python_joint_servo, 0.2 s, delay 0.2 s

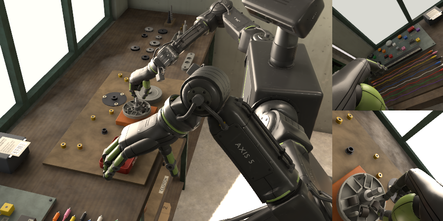R joints 95 69 -115 118 41 -54 65, 477 -308 105, 5 -11 -99, 100 5 4, 8, tips 15 30 125, 15 64 126, 6 43 74, -10 40 66, -21 40 60. L joints 32 100 16 106 103 -98 19, 326 440 457, 0 0 -100, -100 0 0, 96, tips 15 12 123, 21 -106 124, 4 -106 125, -13 -107 122, -28 -104 102. Torso joints 399. Base. Camera 227 951 976, 9 -80 -59, -99 -12 1
right.servo_j([1.665, 1.202, -2.005, 2.063, 0.723, -0.941, 1.132])
right.gripper.move(0.008)
right.move_thumb(0.015, 0.030, 0.125)
right.move_index(0.015, 0.064, 0.126)
right.move_middle(0.006, 0.043, 0.074)
right.move_ring(-0.010, 0.040, 0.066)
right.move_little(-0.021, 0.040, 0.060)
left.servo_j([0.559, 1.746, 0.283, 1.854, 1.796, -1.706, 0.331])
left.gripper.move(0.096)
left.move_thumb(0.015, 0.012, 0.123)
left.move_index(0.021, -0.106, 0.124)
left.move_middle(0.004, -0.106, 0.125)
left.move_ring(-0.013, -0.107, 0.122)
left.move_little(-0.028, -0.104, 0.102)
torso.move(0.399)
base.move(0.000, 0.000, 0.000)

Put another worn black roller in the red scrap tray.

right.servo_j([1.614, 1.183, -2.008, 2.040, 0.669, -0.916, 1.171])
right.move_index(0.015, 0.063, 0.126)
right.move_ring(-0.010, 0.041, 0.066)
right.move_little(-0.022, 0.039, 0.059)
